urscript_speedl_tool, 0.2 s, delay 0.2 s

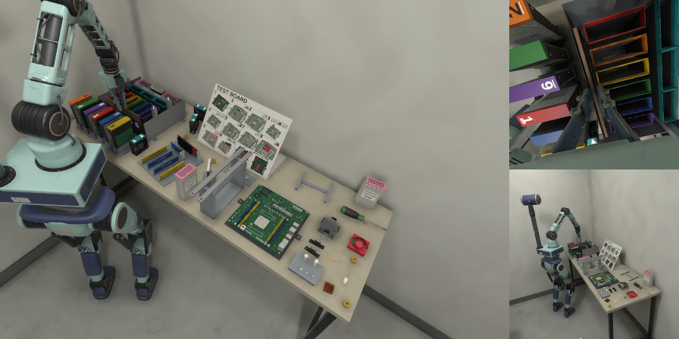R -551 873 1166, 0 100 1, 56 -1 83, 16. Base. Camera 1009, 8 73 68, 99 -11 0

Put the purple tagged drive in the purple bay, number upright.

speedl(in_tool([0.006, -0.003, -0.001, 0.00, 0.00, 0.00]), a=5)
rq_move(229)
set_base([0.000, 0.000, 0.00])
